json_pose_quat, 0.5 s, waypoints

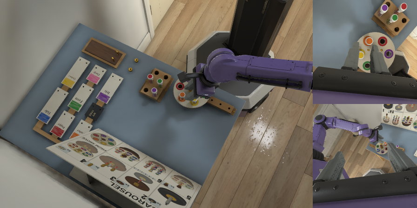R 355 -65 583, 24 75 -61, 83 -49 -27, 94. L 485 162 133, 32 -28 -90, -67 -75 0, 27. Camera 775 455 1137, -17 -31 -93, -75 66 -9
{"right": {"position": [0.355, -0.065, 0.583], "rotation": [0.315, -0.807, -0.395, -0.306], "gripper": 0.094}, "left": {"position": [0.485, 0.162, 0.133], "rotation": [0.078, 0.912, -0.348, 0.205], "gripper": 0.027}}

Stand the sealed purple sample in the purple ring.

{"right": {"position": [0.356, -0.066, 0.582]}, "left": {"position": [0.551, 0.049, 0.094], "rotation": [0.042, 0.958, -0.191, 0.209], "gripper": 0.030}}
